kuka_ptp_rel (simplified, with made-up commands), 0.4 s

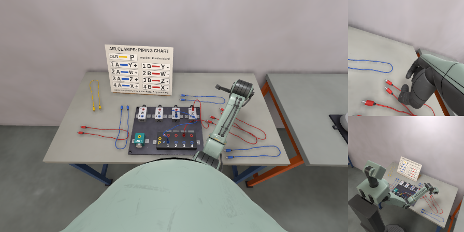R joints 31 27 92 -2 -83 7, 654 -325 117, 1 4 -100, 79 -61 -1, 11, tips 22 34 128, 24 76 130, 8 52 89, -13 49 79. Torso joints 702. Base. Head 0 56. Camera 101 0 811, 56 0 -83, 0 -100 0

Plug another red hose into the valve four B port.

PTP_REL {A1 -0.05, A2 0.23, A3 -7.13, A4 -1.96, A5 6.58, A6 1.34}
GRIP(11.5)
SET_thumb({thumb_x 0.1, thumb_y -3.2, thumb_z 2.0})
SET_index({index_x -0.9, index_y 6.6, index_z 2.9})
SET_middle({middle_x 0.0, middle_y -0.1, middle_z 2.8})
SET_ring({ring_x 0.0, ring_y 0.0, ring_z 3.0})
